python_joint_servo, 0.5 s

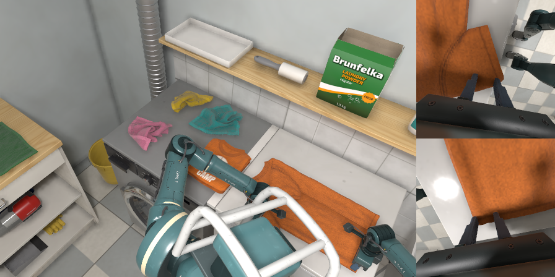R joints 87 44 -108 92 -93 70 -41, 487 -233 872, 0 0 -100, 100 0 0, 34. L joints 89 36 -112 110 -99 69 -14, 398 130 871, 0 0 -100, -100 0 0, 36. Torso joints 427. Base. Camera -173 -65 1998, 54 39 -75, 60 -80 1
right.servo_j([1.515, 0.769, -1.881, 1.601, -1.625, 1.223, -0.723])
right.gripper.move(0.034)
left.servo_j([1.553, 0.626, -1.960, 1.921, -1.726, 1.204, -0.245])
left.gripper.move(0.036)
torso.move(0.427)
base.move(0.000, 0.000, 0.000)

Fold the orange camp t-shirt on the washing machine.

right.servo_j([1.505, 0.768, -1.884, 1.596, -1.632, 1.214, -0.722])
left.servo_j([1.545, 0.622, -1.963, 1.916, -1.734, 1.197, -0.243])
